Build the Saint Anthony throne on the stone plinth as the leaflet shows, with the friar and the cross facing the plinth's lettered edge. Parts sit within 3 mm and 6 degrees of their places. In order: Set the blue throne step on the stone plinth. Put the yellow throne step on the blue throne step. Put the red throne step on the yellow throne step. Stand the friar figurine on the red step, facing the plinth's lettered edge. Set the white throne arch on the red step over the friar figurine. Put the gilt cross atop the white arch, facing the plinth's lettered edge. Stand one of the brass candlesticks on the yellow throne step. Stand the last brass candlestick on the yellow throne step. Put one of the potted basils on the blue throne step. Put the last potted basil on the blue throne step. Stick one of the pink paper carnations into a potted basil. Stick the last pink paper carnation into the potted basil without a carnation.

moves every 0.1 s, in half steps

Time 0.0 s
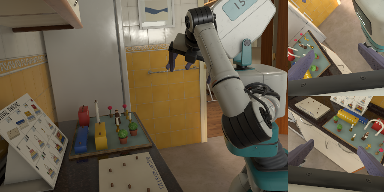C513 R542537572444565449433501575128e618553631 L541532464503566575588534467128e553547370

hold
B502500496
B505500485
B511500471
B516499457
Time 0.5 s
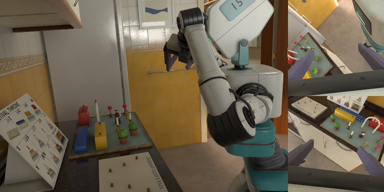C513 R544537577441565453438501579128e622553631 L537531469507566575586534462128e545547373

R500502502 B520499445
L498500504 B524499436
R502500502 B526499431
B527498428
B527498427
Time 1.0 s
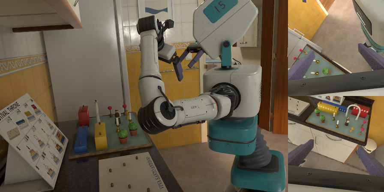C513 R555537597431565469460501592128e643553630 L521532495526566571574534442128e506547398

B525498431
B523498438
B519499447
B515500458
B510500472
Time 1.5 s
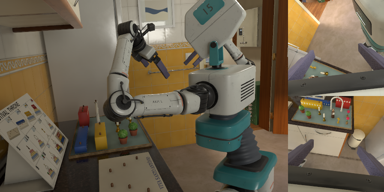C513 R568537611426565483479501598128e662553625 L513532518540566564560533428128e477547429

R498498498 L500500496 B505500486
B502500500
B501500511
L500500498 B503500520
B505500528
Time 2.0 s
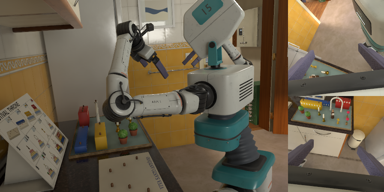C513 R564537611427565481476501597128e659553627 L512532517538566565562534429128e477547429

R498502500 B507500536
B508500544
R498500498 L500500498 B509500552
B509501559
B510501565
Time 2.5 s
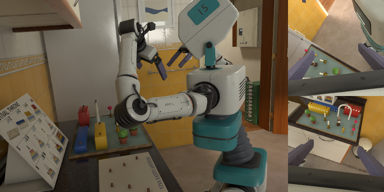C513 R540537606432565468458501591128e633553639 L507532504525566571575534443128e489547412

B512501570
B513500574
R498500500 B513501577
B513501580
B514501581
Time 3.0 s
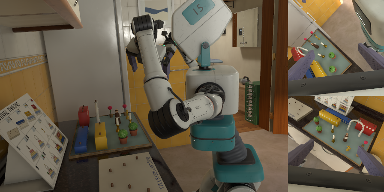C513 R507537590444565449434501575128e587553649 L505532483504566575588534467128e513547390

B514501582
L500500500 B513501581
B513501579
B513501576
B512501573
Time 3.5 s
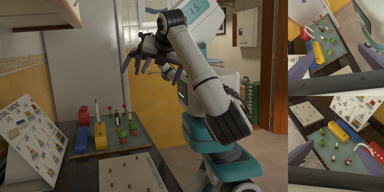C513 R479537565461565435415501552128e538553645 L509532462481566573594534494128e545547376

B511501568
B510501562
B509500556
R500500502 B508500549
L500500502 B507500541
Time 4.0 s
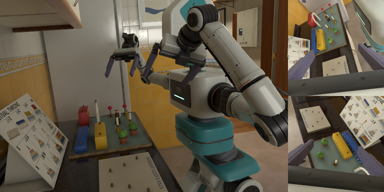C513 R465537542476565428405501533128e504553632 L517532448466566567593534514128e571547371

B506500533
B504500525
R500500502 L498500502 B503500516
hold
R500500502
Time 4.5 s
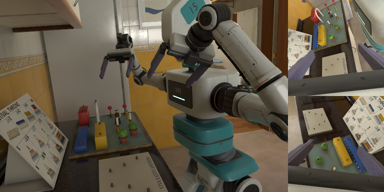C513 R461537535481565427404501526128e492553626 L519532444462566565592534521128e580547371

hold
hold
hold
hold
R498500500
R492500497500496498500
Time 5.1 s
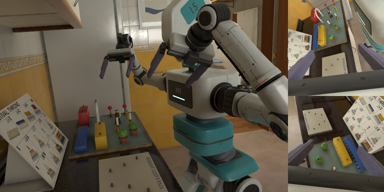C513 R461537535481565427403501526128e492553626 L519532444462566565592534520128e580547371

R483502492498490496500e489500491
R472504484498486496500e483496486
R464506481496482496500e476500482
R456510476496480496500e470498475
R447518471498478496500e467494471
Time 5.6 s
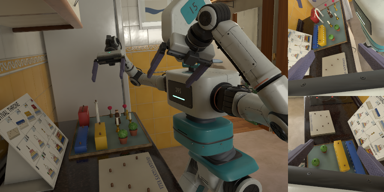C513 R452539530496564423401506510128e486553621 L519532444462566565592534520128e580547371

R443524467498476496500e463488465
R437530466498478498500e462488463
R433538466498480500500e467486465
R433544468500482502500e466482461
R435548472502486504500e468478461
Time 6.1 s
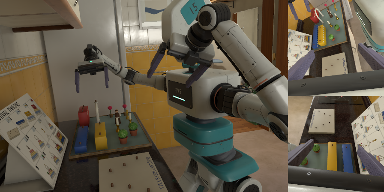C513 R434549521513563423401507489128e476550611 L519532444462566565592534520128e579547371

R436548478505488506500e475476464
R440544485507490507500e479476466
R449542493507492509500e483478471
R455536496507494509500e488482477
R464526499505498508500e490484483
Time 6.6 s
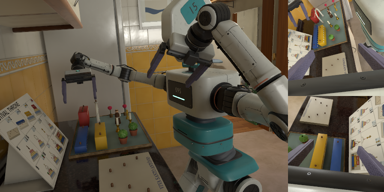C513 R420560518515568428402502481128e470544602 L519531444462566565592534520128e580547371

R476518500505498506500e497488488
R486510501
hold
hold
hold
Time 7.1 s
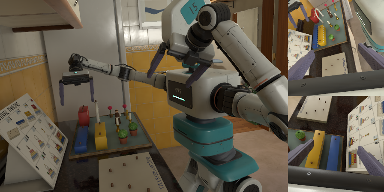C513 R417562519515569429402500480128e469542600 L519532444462566565592534520128e580547371

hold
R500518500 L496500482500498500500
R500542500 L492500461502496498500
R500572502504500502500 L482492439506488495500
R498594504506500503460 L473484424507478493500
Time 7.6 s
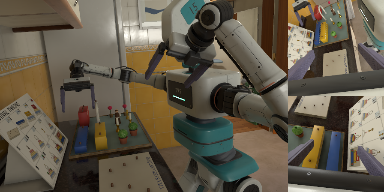C513 R417573519514571431402500480128e470546602 L516530434459565564591531527128e582548371

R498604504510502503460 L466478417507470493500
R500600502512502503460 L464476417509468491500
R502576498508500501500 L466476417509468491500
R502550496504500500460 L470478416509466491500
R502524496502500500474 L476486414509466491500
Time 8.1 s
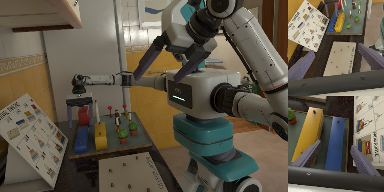C513 R417594519512576436402500481088e471552604 L507524411446563556581520556128e581547371

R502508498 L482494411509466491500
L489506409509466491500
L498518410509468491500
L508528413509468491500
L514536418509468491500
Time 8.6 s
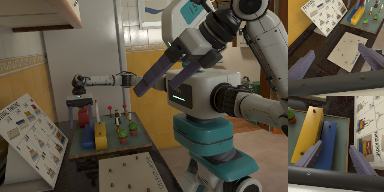C513 R418594518513576436402500481071e470553604 L507528387437563544562507579128e586548371

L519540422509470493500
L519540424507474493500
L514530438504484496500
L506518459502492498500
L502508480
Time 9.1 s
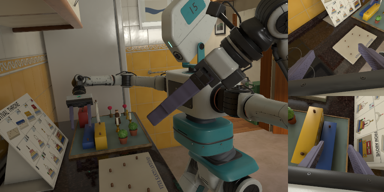C513 R418594519512576436402500481070e470553604 L510536371433564537548500588128e595551373

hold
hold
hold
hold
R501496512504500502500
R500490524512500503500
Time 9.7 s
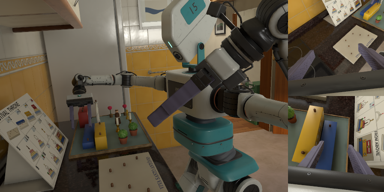C513 R418594520512577438402499481070e471552605 L510536371433564537548500588128e595551373

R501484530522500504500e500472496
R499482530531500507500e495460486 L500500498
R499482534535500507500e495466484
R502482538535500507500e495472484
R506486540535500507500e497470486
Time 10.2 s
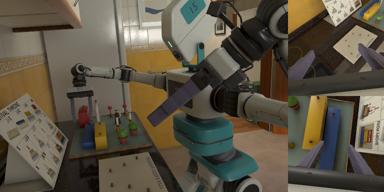C513 R418589530507592462402499481070e470544602 L510536371433564537548500588128e596551373

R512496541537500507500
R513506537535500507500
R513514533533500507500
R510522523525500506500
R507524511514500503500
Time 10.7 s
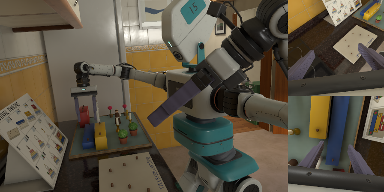C513 R421592538501599489402499481070e470540600 L510536371433564537548500588128e595551373

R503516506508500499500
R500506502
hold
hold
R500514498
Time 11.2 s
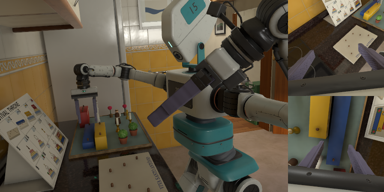C513 R421594538501600492402500481070e469540599 L510536371433564537548500588128e595551373

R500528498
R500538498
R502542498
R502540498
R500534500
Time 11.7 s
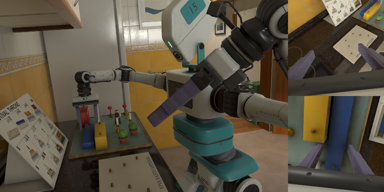C513 R422604538502600492402500480070e469544600 L510536371433564537548500588128e595551373

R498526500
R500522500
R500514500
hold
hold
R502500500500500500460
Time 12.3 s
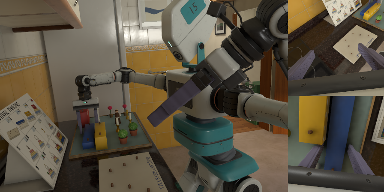C513 R421608538501600492402500481070e469545601 L510536371433564537548500588128e595551373

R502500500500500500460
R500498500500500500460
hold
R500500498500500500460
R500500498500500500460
